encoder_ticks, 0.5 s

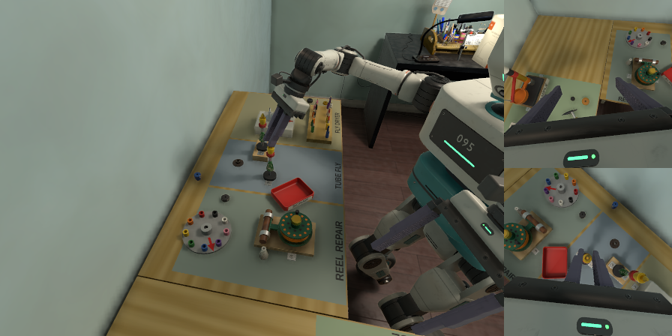R joints 94 58 -74 103 -98 88 34, 548 -281 169, 42 8 -90, 18 -98 0, 21. L joints 90 59 -48 123 -100 104 52, 473 259 272, 61 -5 -79, -8 -100 0, 128. Torso joints 283. Base. Camera 744 415 729, -14 -71 -69, -98 21 -2
3119,2707,1205,3219,936,3044,2435,21,3072,2717,1500,3447,910,3233,2639,128,283,0,0,2048

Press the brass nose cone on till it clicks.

3167,2565,1175,2990,1020,3218,2357,0,3069,2719,1499,3449,909,3231,2640,128,284,0,0,2048
